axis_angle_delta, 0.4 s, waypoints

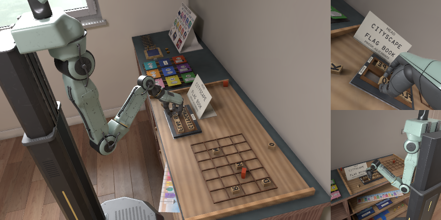R 458 188 886, 0 0 -100, 100 -3 0, 12, tips 19 33 149, 21 75 150, 8 54 76, -13 52 67. Base. Camera 280 -1024 1802, 9 81 -58, 98 -19 -12

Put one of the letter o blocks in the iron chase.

position: 0.0 -0.2 -0.1; rotation: 0.35 -0.89 0.30 0.1; gripper: 0.0; thumb: 0.2 1.1 -0.3; index: 0.1 -1.0 -0.3; middle: 0.0 0.0 0.0; ring: 0.0 0.0 0.0
base: 0.0 0.0 0.0
